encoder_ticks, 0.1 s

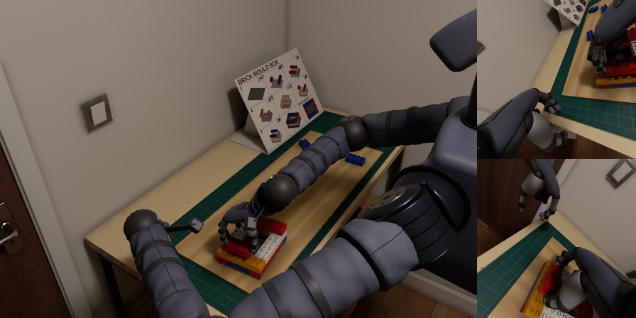R joints 68 -7 -91 87 32 -86 83, 466 181 94, -1 0 -100, 98 20 -1, 58, tips 16 11 124, 24 83 125, 7 83 125, -10 43 56, -22 41 51. L joints 46 64 -50 91 86 -54 -24, 560 342 106, 0 0 -100, -76 65 0, 42, tips 15 -18 124, 23 -75 125, 7 -75 125, -10 -40 66, -21 -39 60. Torso joints 765. Camera -77 727 852, 58 -60 -55, -73 -68 -4
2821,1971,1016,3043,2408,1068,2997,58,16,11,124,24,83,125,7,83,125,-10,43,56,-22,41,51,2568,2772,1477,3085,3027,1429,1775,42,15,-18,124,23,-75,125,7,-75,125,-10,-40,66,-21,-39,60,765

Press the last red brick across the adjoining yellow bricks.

2815,1967,1007,3036,2396,1076,2998,43,18,43,117,23,66,123,6,66,121,-10,43,56,-21,41,51,2567,2772,1478,3085,3027,1430,1775,42,15,-18,124,23,-75,125,7,-76,124,-10,-40,65,-21,-39,60,765
